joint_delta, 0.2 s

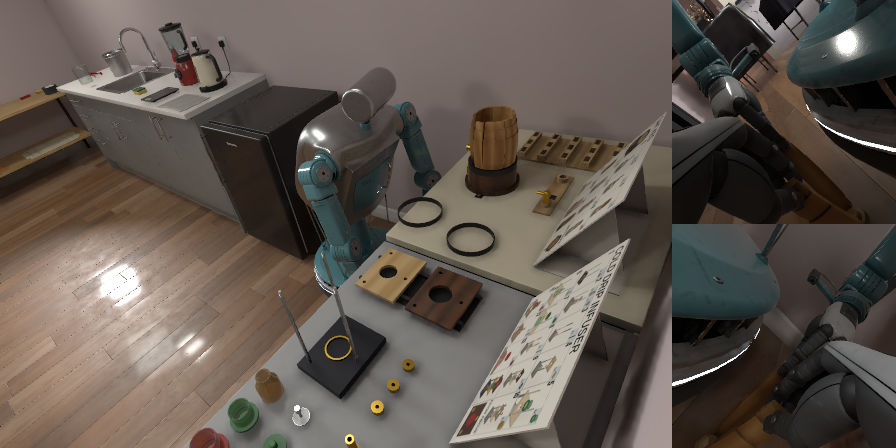R joints 46 9 -111 34 15 27 10, 302 -34 195, 3 21 -98, 0 98 21, 2, tips 16 37 123, 24 55 126, 7 55 125. L joints 45 9 -112 30 18 33 9, 301 53 192, 3 -24 -97, -2 97 -24, 3, tips 15 -37 124, 24 -54 125, 6 -55 125. Torso joints 23. Base. Camera 1160 -919 1575, -65 47 -60, 69 69 -21

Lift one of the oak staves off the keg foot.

R496503507503500500489498t510548467i491468480m496472480 L500508505516501492491497t508452468i492531480m498526482 B500500500
